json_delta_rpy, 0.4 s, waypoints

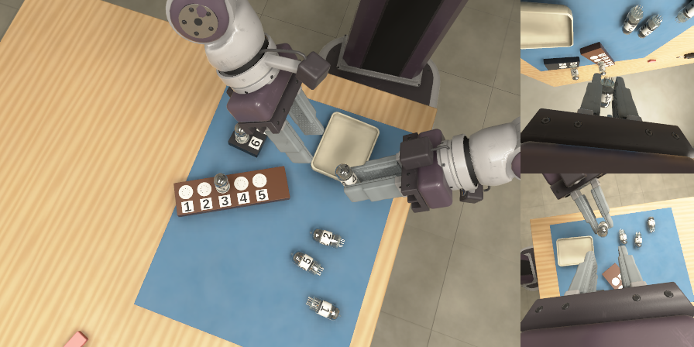R 473 -182 183, 23 57 -79, 97 -14 18, 35. L 493 -97 113, 23 -79 -57, 94 2 35, 21. Camera 690 -184 756, -27 -7 -96, -24 97 -1

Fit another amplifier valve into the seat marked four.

{"right": {"position": {"x": -0.5, "y": 11.6, "z": 1.1}, "rotation": {"roll": 4.9, "pitch": 26.0, "yaw": -33.2}}, "left": {"position": {"x": 0.3, "y": 0.0, "z": 0.3}, "grip": 0.16}}
